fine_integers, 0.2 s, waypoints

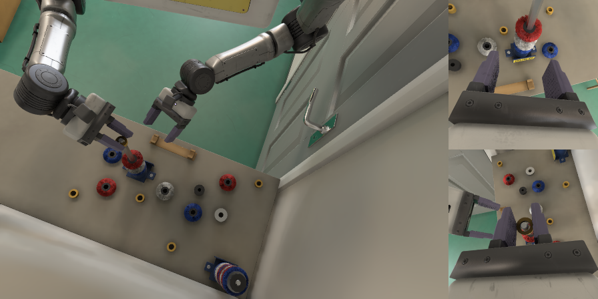R 247 -119 268, 26 80 -54, 95 -31 0, 25. L 165 -56 168, 69 -48 -55, -57 -82 0, 67. Base. Camera 459 55 841, -36 9 -93, -9 99 13
24671,-11891,26847,-19005,-13848,-10365,2532,16471,-5648,16812,24220,-7519,13115,6664,0,0,0

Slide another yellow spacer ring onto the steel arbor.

24671,-11885,23768,-19015,-13848,-10371,2284,16467,-5634,16813,24221,-7520,13115,6664,12,-3,1
